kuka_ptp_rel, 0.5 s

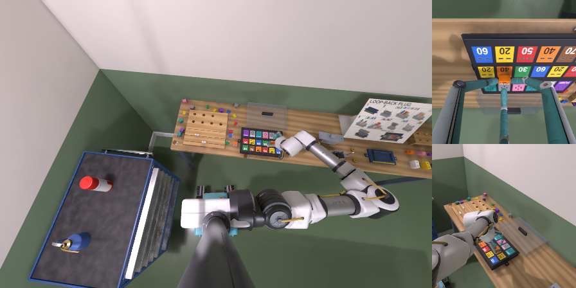R joints 125 92 -145 121 -125 52 170, 446 -409 70, 49 -5 -87, 54 80 26, 27, tips 0 -22 199, 20 14 199, -11 6 196. Torso joints 446. Base. Camera 32 -13 1089, 36 0 -93, -1 -100 -1

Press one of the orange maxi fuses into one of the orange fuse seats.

PTP_REL {A1 -3.61, A2 -12.98, A3 1.97, A4 -12.88, A5 23.88, A6 6.44, A7 -10.83}
GRIP(32.1)
SET_thumb({thumb_x 0.0, thumb_y -1.2, thumb_z 1.1})
SET_index({index_x 1.0, index_y -1.2, index_z 0.2})
SET_middle({middle_x -7.2, middle_y 4.0, middle_z 1.9})
